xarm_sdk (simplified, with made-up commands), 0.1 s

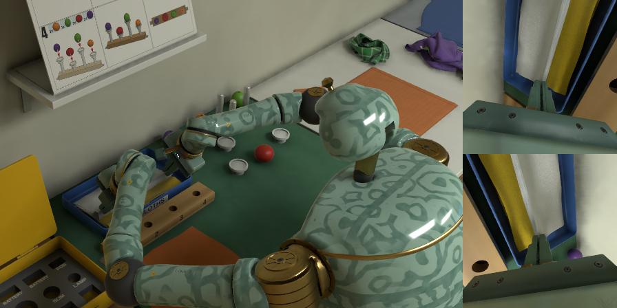R 693 -44 50, 51 0 -86, 86 0 51, 2. L 695 168 49, 52 1 -86, -86 1 -52, 2. Base. Camera -287 949 1172, 49 -63 -60, -75 -66 7
right.set_servo_cartesian([693.2, -44.4, 49.5, 149.1, -0.2, 89.8])
right.set_gripper_position(17)
left.set_servo_cartesian([695.1, 167.6, 49.0, -148.9, 0.9, -90.0])
left.set_gripper_position(17)
base.move(0.0, 0.0, 0.0)

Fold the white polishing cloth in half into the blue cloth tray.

right.set_servo_cartesian([680.0, -46.2, 42.1, 152.4, 0.1, 89.8])
right.set_gripper_position(0)
left.set_servo_cartesian([682.4, 167.8, 43.0, -152.2, 1.0, -90.2])
left.set_gripper_position(0)
base.move(0.0, 0.2, 0.0)
